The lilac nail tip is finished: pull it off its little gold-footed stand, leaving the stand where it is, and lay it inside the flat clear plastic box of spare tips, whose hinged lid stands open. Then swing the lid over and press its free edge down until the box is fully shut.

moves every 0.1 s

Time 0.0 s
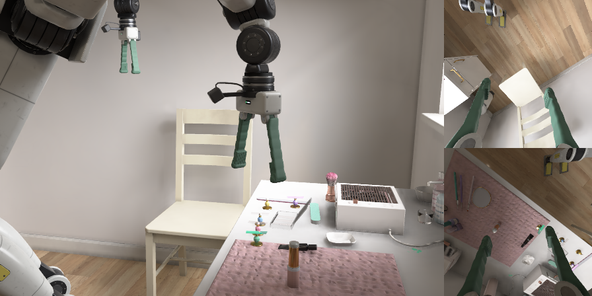C511 R518556472500600500448500585124e476435428 L409510690500600500448500585124e337416683

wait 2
R501500499
R502501499501499499500
R502502499503499498500
R503502499504499497500
R504503498504498497500e492514482
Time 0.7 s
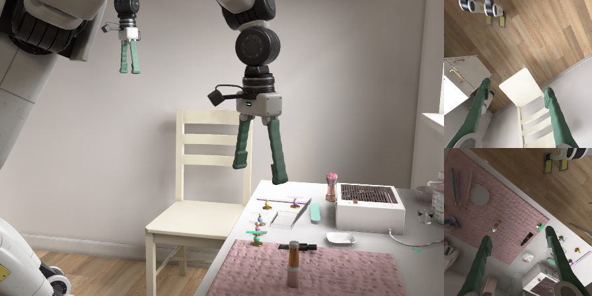C511 R519557472503600504447498585124e474438424 L409510690500600500448500585124e337416683

R505504499505497497500e491519479
R506505501506496496500e490521479
R506507503506496495500e490523479
R506508506507496495500e490527479
R506509509507495495500e491532480
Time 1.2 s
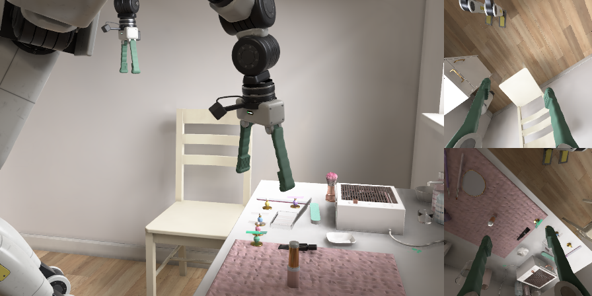C511 R522560473509598515441493580124e469450413 L409510690500600500448500585124e337416683

R506510513508493494500e491535482
R506511518508493494500e493536485
R506511523508493494500e496539489
R506510526507492493500e498540493
R506509530507491493500e500540495
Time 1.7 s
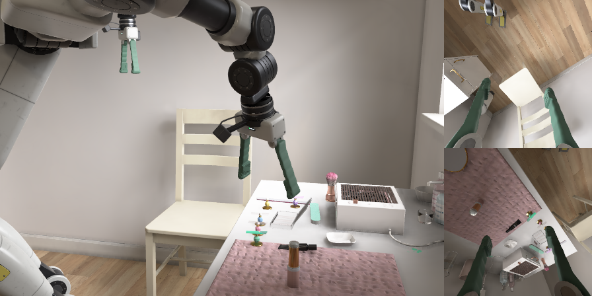C511 R525565483517594531430489570124e466470406 L409510690500600500448500585124e337416683

R505508534507491493500e500541499
R505506536507491493500e502538502 Le500502500
R505503539507490493500e505534506
R506501542507490492500
R503502539506491493500
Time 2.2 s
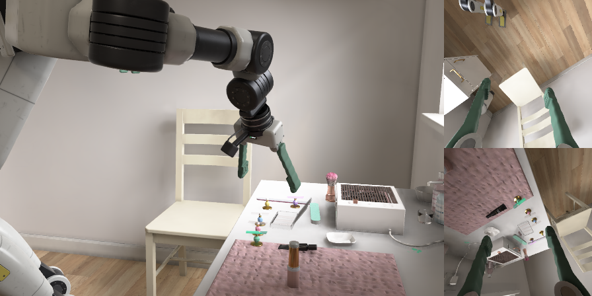C511 R528568502521586546417491555124e468490408 L409510690500600500448500585124e337416683

R502500535505492494500e507525511
R502497532504493494500e508520512
R502496528503494494500e507517511
R500497524503494495500e505512508
R500497518502495497500
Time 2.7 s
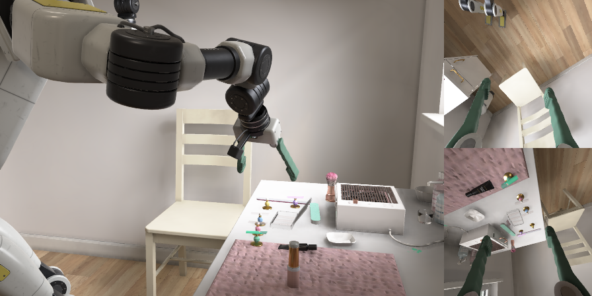C511 R528567519523581554410497543124e472501414 L409510690500600500448500585124e337416683

R500498512502497498500
R500499506
R500500502
hold
R500500500
hold
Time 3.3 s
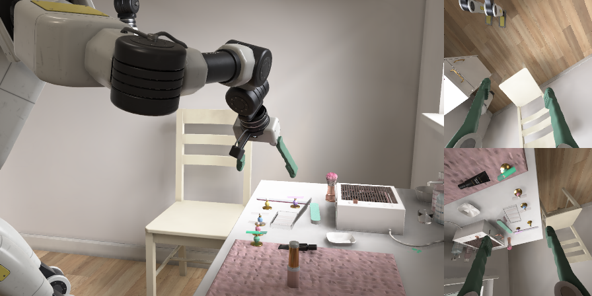C511 R528566522523579556409498541124e473503415 L409510690500600500448500585124e337416683

R501501502498498499460
R504505509495492497460
R507509517492486495460
R510512524488480493460
R512513528486477492460
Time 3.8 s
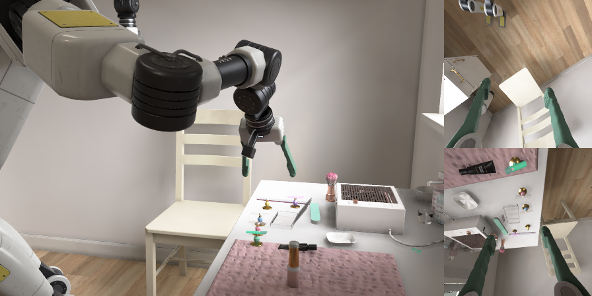C511 R531570529518584551403508522099e480511427 L409510690500600500448500585124e337416683

R513514531484474491460
R513515532483473490460
R513515532483473490460e530496561
R514515532483473490471e528483555
R515515532483473490500e527473556
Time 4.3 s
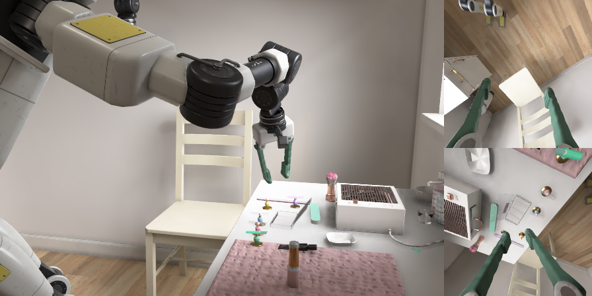C511 R538578546512594533408523468028e496512458 L409510690500600500448500585124e337416683

R514515531483473490500e523471557
R515514532483473490500e517470558
R515515532483472490500e511470560
R516515532484472489500e506474563
R516515532484472489500
